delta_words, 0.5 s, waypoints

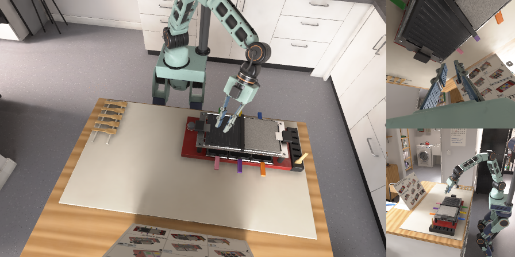R 141 682 497, -30 88 -37, 77 -1 -64, 24. Base. Camera 892, 3 82 57, 100 -4 0

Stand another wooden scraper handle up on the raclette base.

R left 197 down 19 away 33 tipaway 14 cw 20 tipright 16
